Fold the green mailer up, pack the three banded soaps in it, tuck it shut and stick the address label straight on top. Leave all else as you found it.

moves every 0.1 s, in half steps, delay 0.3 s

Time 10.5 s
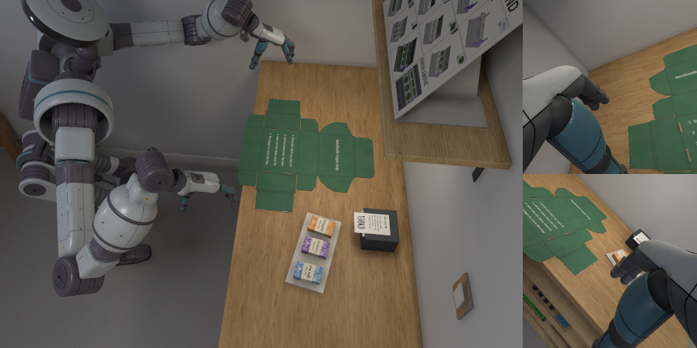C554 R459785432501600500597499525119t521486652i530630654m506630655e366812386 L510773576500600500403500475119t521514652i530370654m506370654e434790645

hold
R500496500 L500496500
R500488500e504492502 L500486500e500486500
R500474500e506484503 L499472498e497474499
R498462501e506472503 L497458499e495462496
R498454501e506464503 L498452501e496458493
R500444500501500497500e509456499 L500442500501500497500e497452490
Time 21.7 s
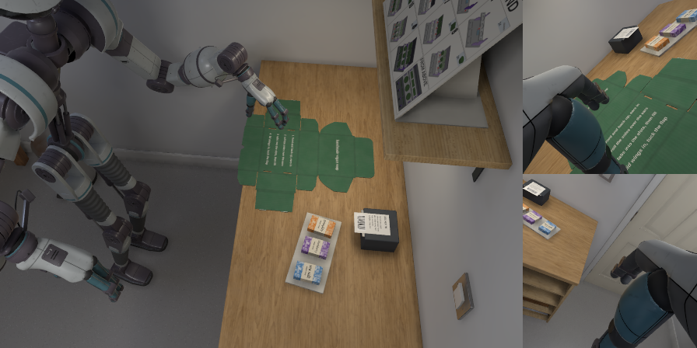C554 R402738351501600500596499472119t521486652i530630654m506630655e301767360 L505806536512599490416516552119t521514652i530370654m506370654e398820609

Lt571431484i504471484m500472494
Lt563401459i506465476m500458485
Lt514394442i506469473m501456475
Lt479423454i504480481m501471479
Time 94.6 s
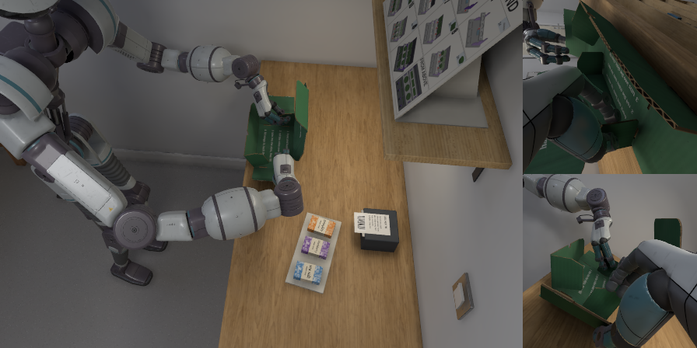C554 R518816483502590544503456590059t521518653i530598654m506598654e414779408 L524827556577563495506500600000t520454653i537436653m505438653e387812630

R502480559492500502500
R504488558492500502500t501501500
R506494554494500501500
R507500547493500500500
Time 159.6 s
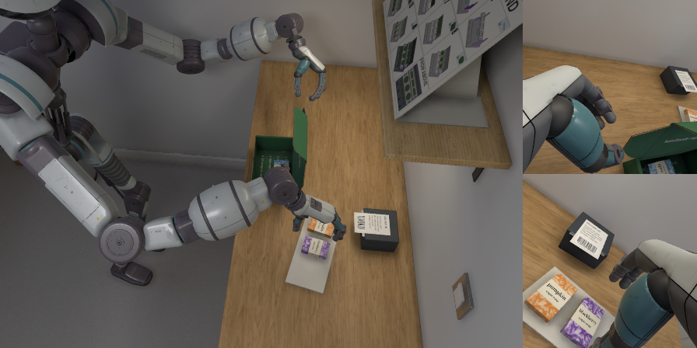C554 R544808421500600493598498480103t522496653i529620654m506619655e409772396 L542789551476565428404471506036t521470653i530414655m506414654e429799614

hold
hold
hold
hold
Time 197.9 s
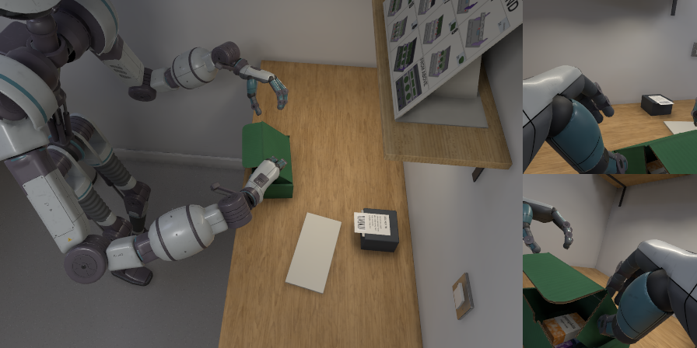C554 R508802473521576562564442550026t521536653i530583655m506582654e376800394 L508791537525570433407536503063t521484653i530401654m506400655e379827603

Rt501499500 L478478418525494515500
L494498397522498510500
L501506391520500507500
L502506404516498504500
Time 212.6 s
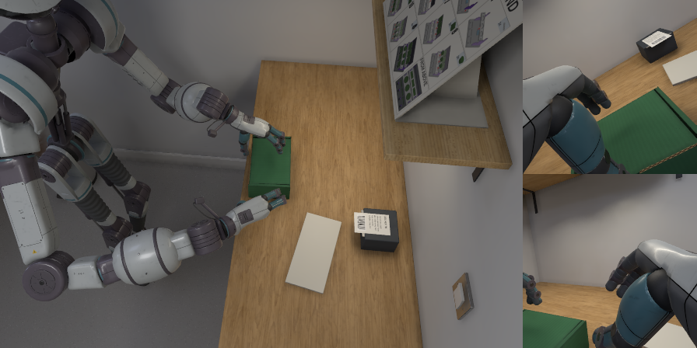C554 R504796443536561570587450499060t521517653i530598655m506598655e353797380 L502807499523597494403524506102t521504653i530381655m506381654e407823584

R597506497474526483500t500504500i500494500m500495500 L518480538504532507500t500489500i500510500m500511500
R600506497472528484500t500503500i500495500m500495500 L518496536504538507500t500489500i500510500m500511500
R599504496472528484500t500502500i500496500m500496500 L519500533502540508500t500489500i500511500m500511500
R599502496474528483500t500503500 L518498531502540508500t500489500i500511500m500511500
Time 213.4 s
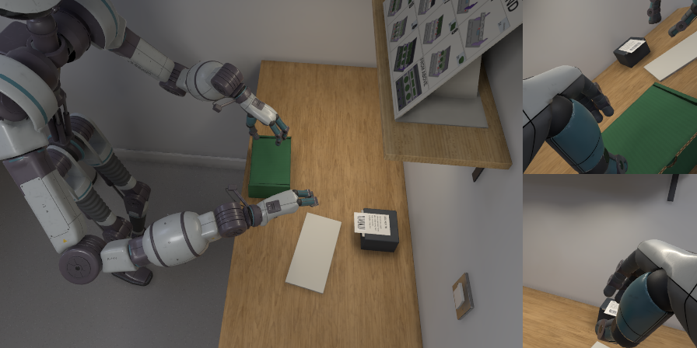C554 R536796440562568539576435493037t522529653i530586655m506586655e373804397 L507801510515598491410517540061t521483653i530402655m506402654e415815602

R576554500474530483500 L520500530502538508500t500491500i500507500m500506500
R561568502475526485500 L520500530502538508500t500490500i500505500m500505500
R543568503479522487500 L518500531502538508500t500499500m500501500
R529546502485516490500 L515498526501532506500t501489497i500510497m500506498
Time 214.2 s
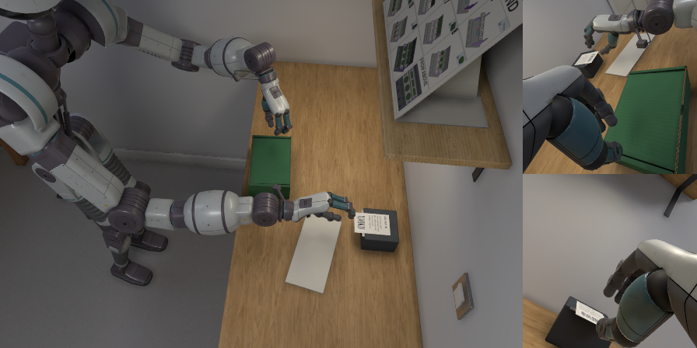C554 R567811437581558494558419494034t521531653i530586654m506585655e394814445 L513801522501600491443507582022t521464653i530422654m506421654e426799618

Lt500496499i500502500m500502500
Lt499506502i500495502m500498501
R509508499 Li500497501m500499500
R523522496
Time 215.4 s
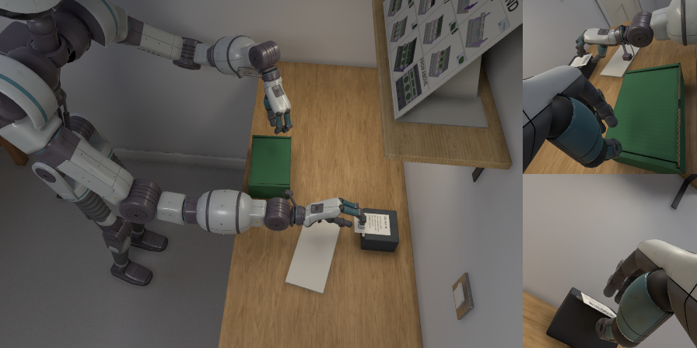C554 R577817435581557492557418494034t521531653i530586654m506585655e404807448 L514801523500600492448507585019t521461653i530422655m506422654e427798618

hold
Rt500502500i500498500m500497500
Rt500504500i500496500m500495500
Ri500496500m500495500
Rt500503500i500496500m500495500
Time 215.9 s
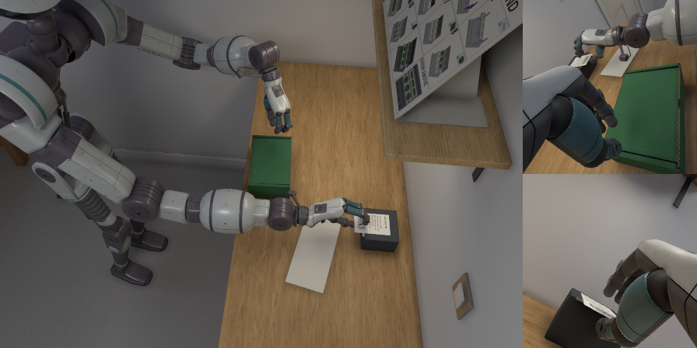C554 R579817435581558492557418494034t521531653i530586654m506585655e406806448 L514801523500600492448507585019t521461653i530422655m506422654e427798618

Rt500503500i500496500m500495500
Ri500496500m500495500
Rt500503500i500496500m500495500
Rt500503500i500496500m500495500
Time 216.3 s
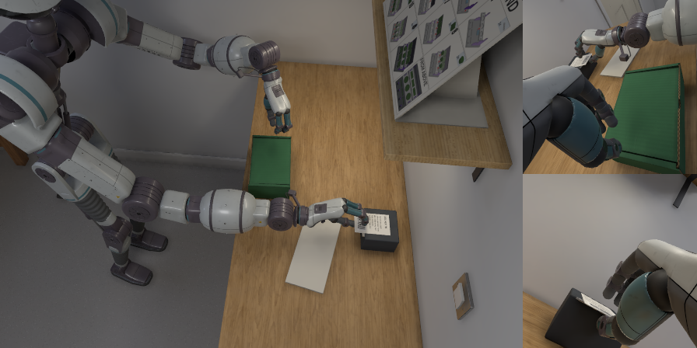C554 R579817435581558492557418494025t522534653i530582654m506580655e406806448 L514801523499600492448507585019t521461653i530422655m506422654e427798618

Rt500503500i500496500m500495500
Rt500503500i500495500m500495500
Rt500503500i500495500m500495500
Rt500503500i500495500m500495500
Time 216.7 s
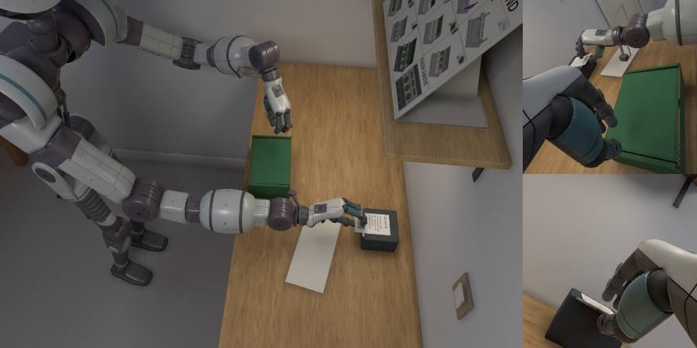C554 R578817435581558492557418494018t522537653i530577654m506574655e406806448 L514801523499600492448507585019t521461653i530422655m506422654e427798618

Rt500504500i500495500m500496500
Ri500495500
Rt499504501i500495500
Rt499504501
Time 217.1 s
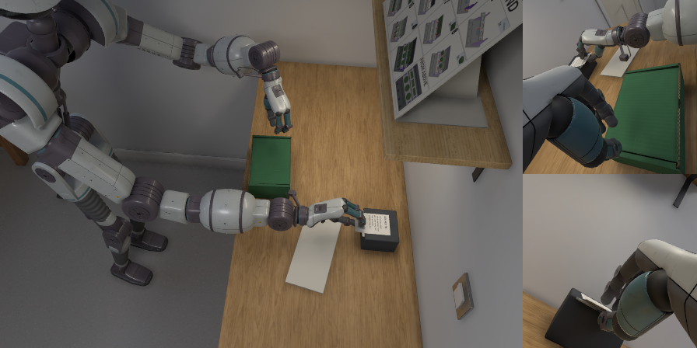C554 R578817435581558492557418494007t522541653i530571655m506567655e406806448 L514801523499600492448507585019t521461653i530422655m506422654e427798618

Rt500505500
Rt500503499
Rt501508497i500494498m500496498
Rt501514495i499490496m500494497
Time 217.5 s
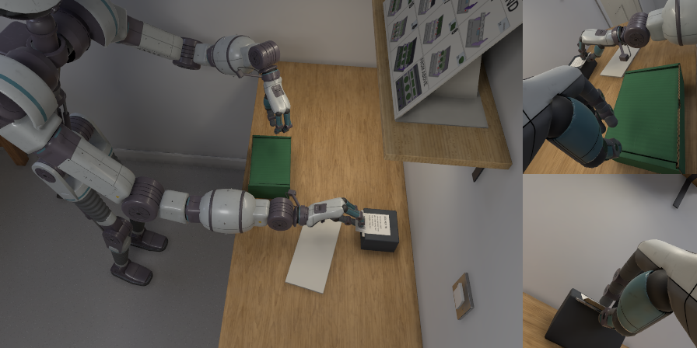C554 R578817435581558492557418494001t522545654i530566655m506566655e406806448 L514801523500600492448507585019t521461653i530422655m506422654e427798618

Rt502519494i499487495m500493497
Rm500493497
Rt502517494
hold
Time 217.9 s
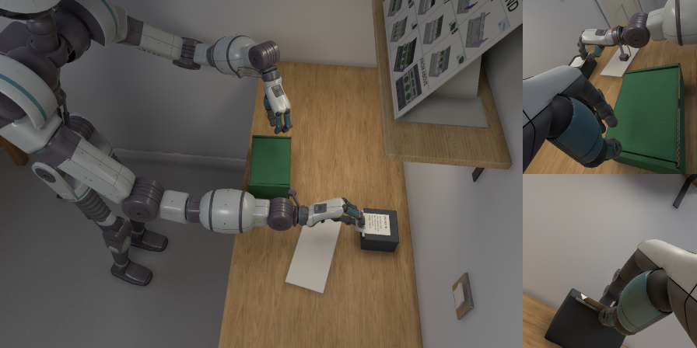C554 R578817435581557492557418494000t522546653i530565655m506565655e406806448 L514801523500600492448507585019t521461653i530422655m506422654e427798618

R502500499
R502494499
R504484500
R506474499
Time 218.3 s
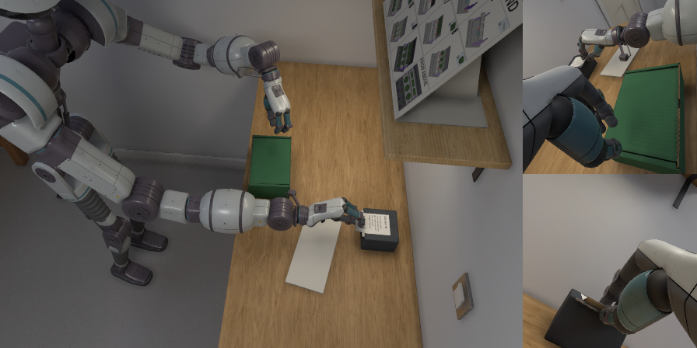C554 R578817435582557492557418494000t522548653i530564655m505565655e406806448 L514801523499600492448507585019t521461653i530422655m506422654e427798618

R509464499
R511458498e511488491
R513454499e514486487 L500500500
R515450498e516484488
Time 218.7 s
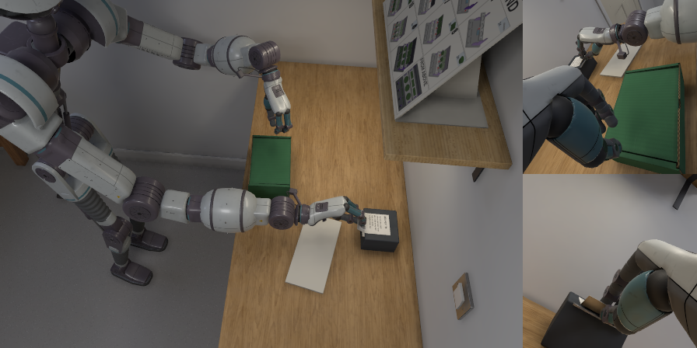C554 R579814435581558492557418494000t522549653i530564655m505564654e406805448 L514801523499600492448507585019t521461653i530422655m506422654e427798618

R515448498e516484491
R511440498e512484488
R503432501e507490484
R492428502e499496482
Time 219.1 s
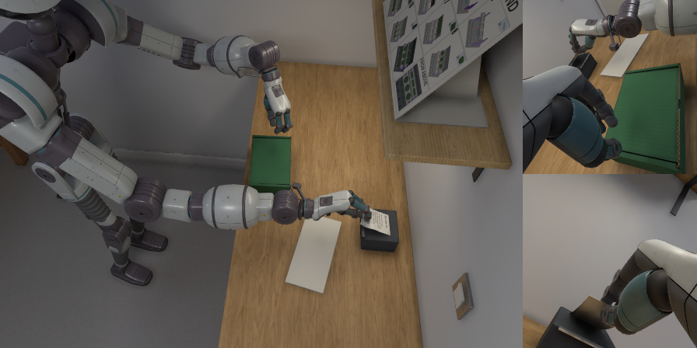C554 R582805435581558492557418494000t522549653i530564655m505564654e409802446 L514801523500600492448507585019t521461653i530422655m506422654e427798618

R487444501e495502484
R491468501e497502490
Re499500498
hold
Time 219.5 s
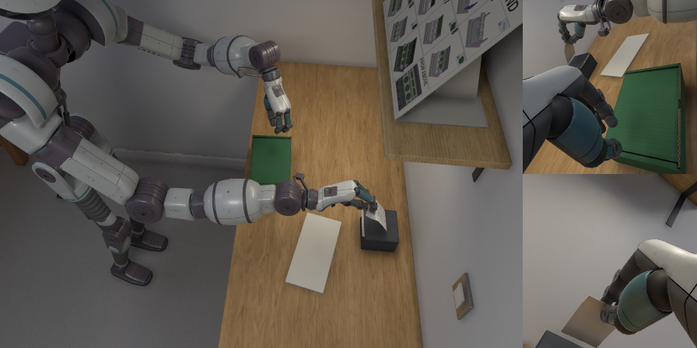C554 R583791435581558492557418494000t522549653i530564655m505564654e411800443 L514801523499600492448507585019t521462653i530422655m506422654e427798618

hold
R500500500t501515495m501494497
R495500503 L500500500500502500500t500498500i500501500m500501500
R468500528 L505502497503514501500t500495500i500505500m500505500
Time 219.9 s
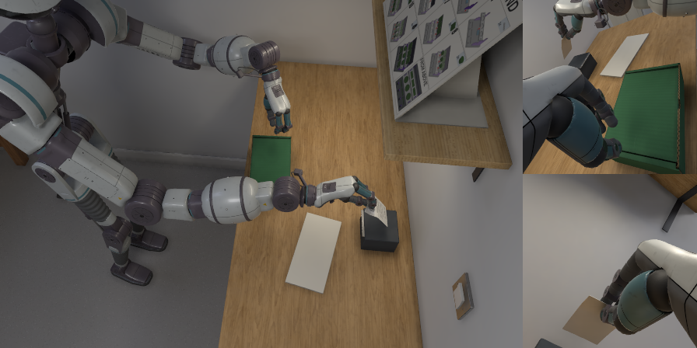C554 R582787435581558492557418494000t522549653i530564655m505564654e410800442 L514801523499600492448507585019t521462653i530422655m506422654e427798618

R436502558 L510502494504530500500t500495500
R417504576e431566540 L513504490504538500500t500495500i500505500m500505500
R414500578e428560531 L514502492504540500500t500496500i500505500m500505500
R413502576e428554523 L513502490504540500500t500496500i500505500m500505500
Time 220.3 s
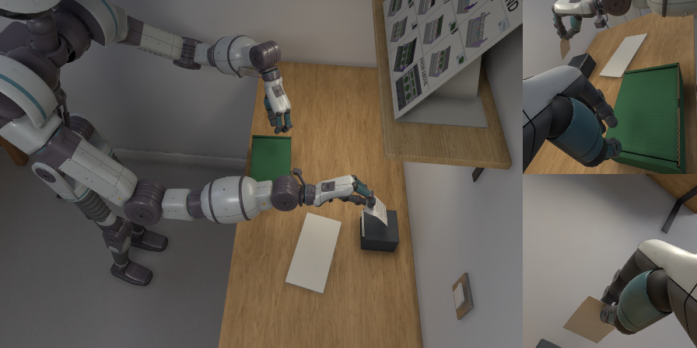C554 R579787437581558492557418494000t522548653i530564655m506564655e408802443 L514801523499600493451506587016t521460653i530424655m506423654e428797618

R413502576502498499500e429548521 L513502490505540497500t500496500i500505500m500505500
R413502576e429544518 L513504490505538497500t500496500i500506500m500505500
R414502578e433538516 L513502490504536500500t500495500i500504500m500504500
R414504578e432536523 L509502492504528500500t500496499i500503499m500501500
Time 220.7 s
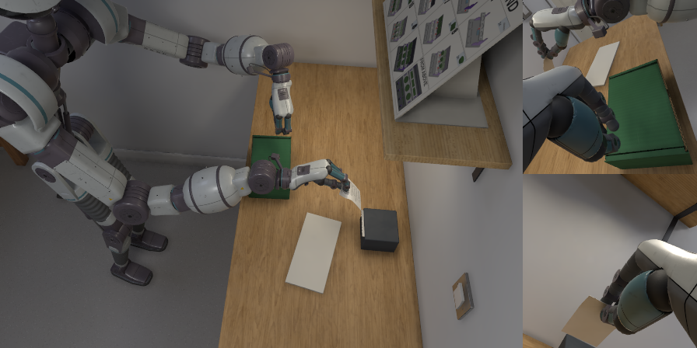C554 R562788452581558491557418494000t522548653i530563655m506564655e394815451 L517801521498600496477503597004t521454653i530430655m506430654e436793614

R413502576500498500500e434532513 L507502496503518501500t501489496i500507497m500503498
R413502576e440524489 L503500498502508499500i500508497m500504498
R413502576e446518467 L500500500t501496499i500504499m500502500
R413504576501498502500e453512455 Lt501498500i499503499m500500501
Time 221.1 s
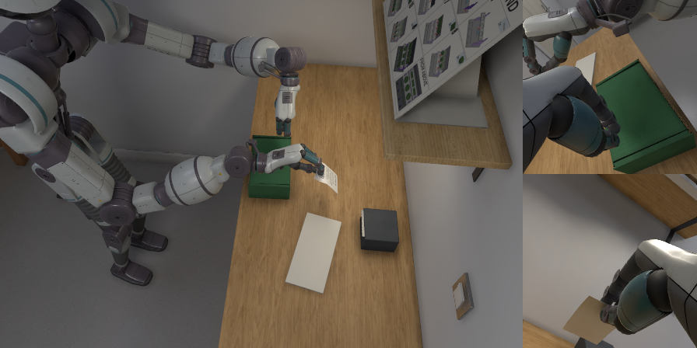C554 R543788468582557492557418494000t522548653i530563655m506564655e379823455 L520802519499600500502500600000t521450654i530434655m506435655e443789609

R413506576e461508449 Lt500498499
R414504575e471502443 Lt500498499
R419506572e483494438
R441514553e493490444 Lt501497499
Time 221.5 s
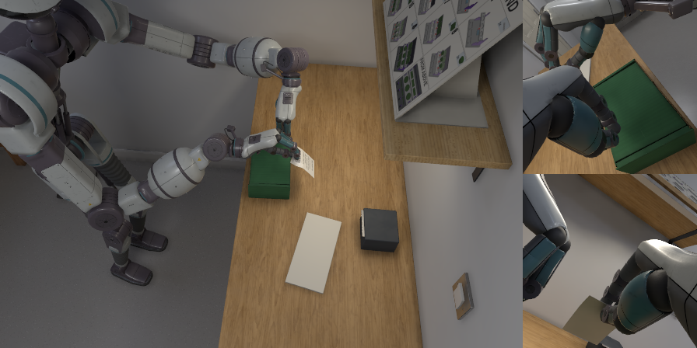C554 R525789484582557493557418494000t522548653i530563655m506564655e368828451 L520802519500600500506500600000t521449653i530435655m506437654e444788609

R464522530e499490454 Li500502499
R486530513501498502500e495496471
R498534504e490502487 L501500497
R497534502e483506498 L500500488
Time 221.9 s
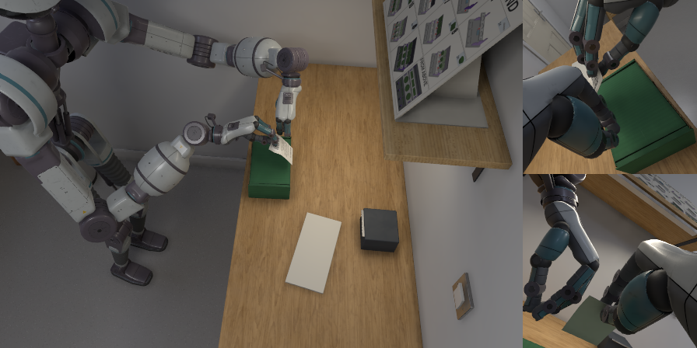C554 R509790498582557493557418494000t522548653i530563655m506564655e363827440 L520802519500600500506500600000t521450653i530435655m506437654e444788609

R489534502e475508501 L498506476
R482532501e470508501 L494510457
R477534500e465508500 L493514440
R477538500e463510501 L492518431
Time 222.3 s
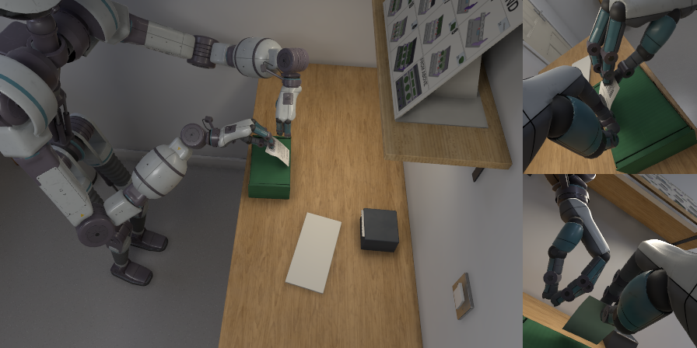C554 R507797499581558494558419494000t522548653i530563655m506564655e361828437 L520802518500600500506500600000t521449653i530435655m506437654e444788608

R478536499e466508501 L492516431
R480538502e469508502 L493514444
R485534502e473506502 L495514459
R489526502 L495520480
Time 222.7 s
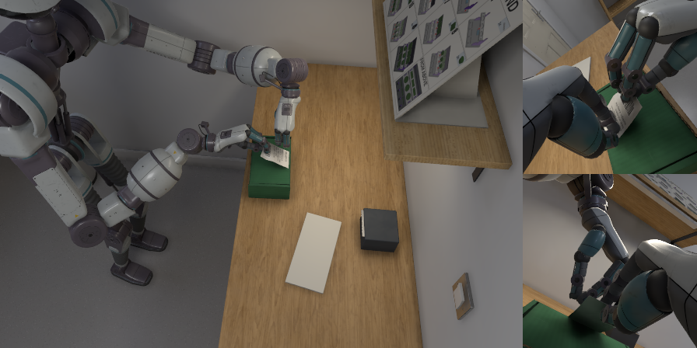C554 R503804499581558494557418494000t522548653i530563655m506564655e354829437 L518805507499600501506499600000t521449653i530435655m506437654e445790601

R496512500 L496526493
L498534501t500498499
L498538501
Rt500514495i499488495 L498534501
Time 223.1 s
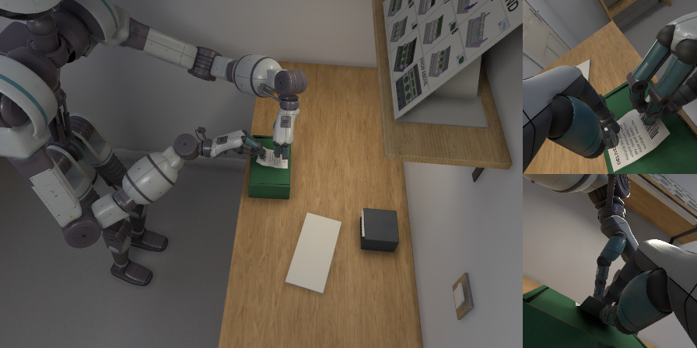C554 R500811499581558494558418494000t522548653i530563655m506564655e349831438 L517808498500600501506499600000t521449653i530435655m506437654e446792595

L498526501i501502500
L498526501
L499526503
Lt501491498i500503499m500502499
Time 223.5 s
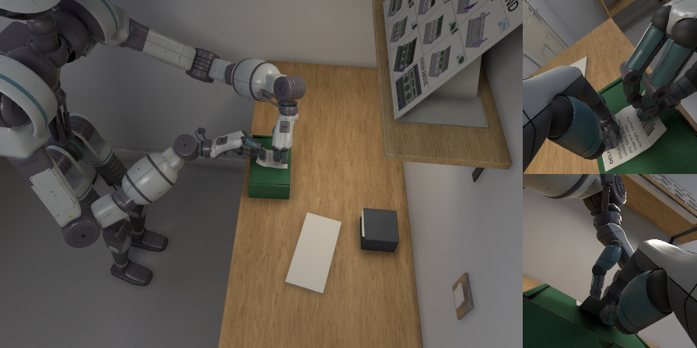C554 R500811499581558494558418494000t521548653i529563655m506564654e349831438 L517814498500600500506500600000t520450653i530436654m506437654e444794595

Lt502484495i499507497m500504498
Lt502481494i499509496
hold
Rt500512496i500490496m500495497 Lt503483494m501503498
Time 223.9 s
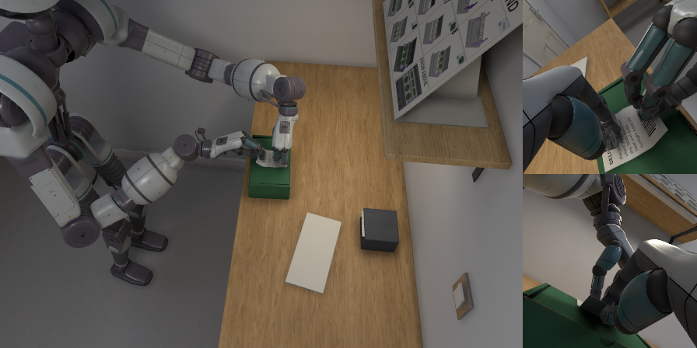C554 R499812500581558494558419494000t521548653i529563654m506564655e348830438 L517814498500600500506500600000t521451653i530438654m506437654e444794595

Rt500504499i500496499m500498499 L499524503
R501492502t500499500i500501500m500501500 L499522503i499510496
Lt503483494
R502492499i500501500m500501500
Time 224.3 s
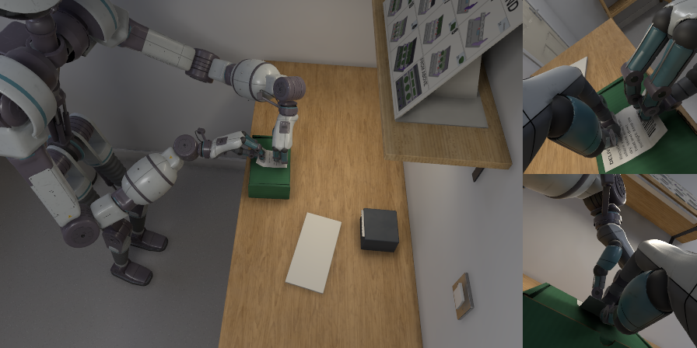C554 R499812500581558494558419494000t521548653i529563654m506564655e348831438 L517814498499600500506500600000t520448653i530437654m506438653e444794595

Rt500500499i500502500m500502500
Rt500499499i500503500m500503500
Rt500495499i500508500m500508500
Rt500492499i500511500m500511500
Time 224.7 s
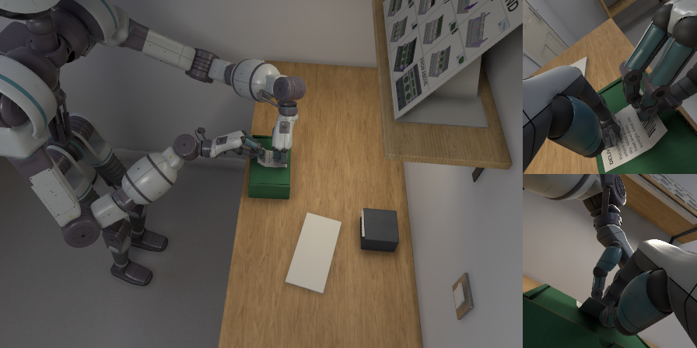C554 R499811500581558494558419494000t521545653i529564654m506565655e349831438 L517814498499600500506500600000t520448653i530437654m506438653e444794595

R498496501t501493499i501509500
R497498502t501495499
R494498501t501498500m500501500
R489498502
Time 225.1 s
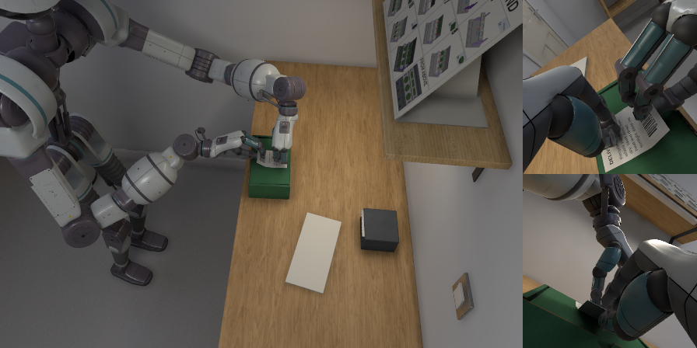C554 R499811500581558494558418494013t521538653i529572654m506572654e349831438 L517814498499600500506500600000t520448653i530437654m506438653e444794595

R488496503t500502500
R488496503
R488496503t500503499
Rt500503499
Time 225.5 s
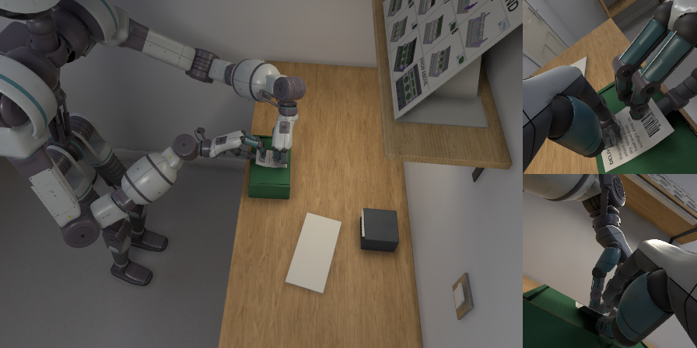C554 R499811499581558494557418494024t522532653i530576654m506577654e348831438 L517814498499600500506500600000t520448653i530437654m506438653e444794595

Rt500503499
Rt499503500
Rt499503500
R496498500t500501500 L501524502
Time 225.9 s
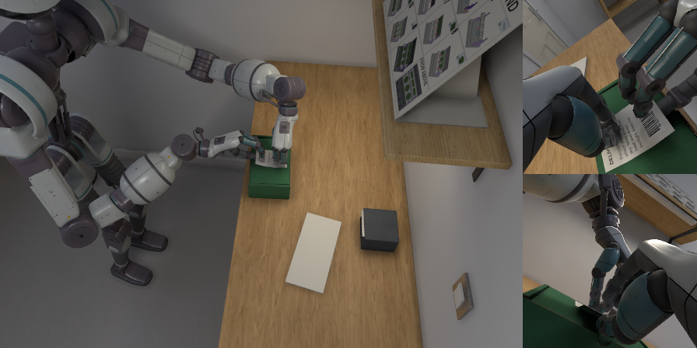C554 R498811500582557494557418494021t522535653i530576654m506577654e347831438 L517814498499600500506500600000t520448653i530437654m506438653e444794595

R497502499t500501500 L501528502
R497502499t500501500
Rt500502500
R502502499
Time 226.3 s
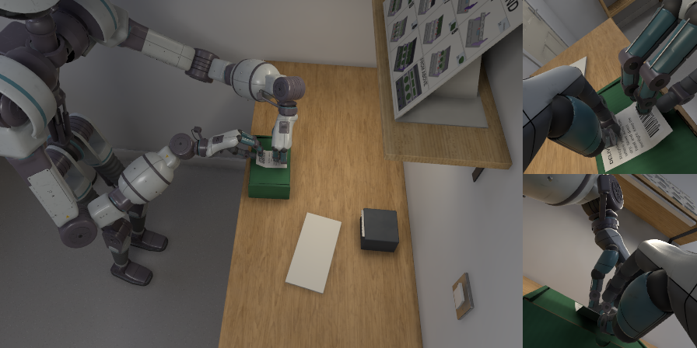C554 R496810500582558494557418494019t521537653i530576654m506577654e346831438 L517814498500600500506500600000t520448652i530437654m506438653e444794595

hold
hold
hold
R504502500
